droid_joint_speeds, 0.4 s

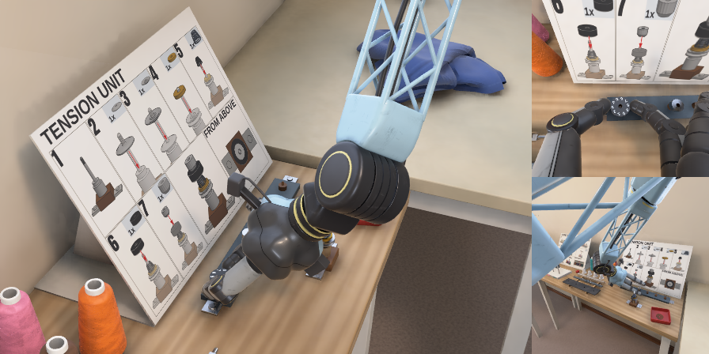R joints 33 58 47 125 45 -53 37, 737 18 35, 63 -15 -76, -23 -97 0, 31, tips 0 -28 176, 30 124 157, 0 26 178, -30 123 158. Torso joints 479. Camera 532 808 778, 15 -80 -58, -98 -20 2

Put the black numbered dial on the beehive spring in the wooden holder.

[0.01, -0.06, 0.02, 0.02, 0.04, 0.03, -0.02, 0.90, 0.000, 0.000, 0.000, 0.000, -0.025, 0.018, 0.000, 0.000, 0.000, 0.000, -0.025, 0.020, 0.000]
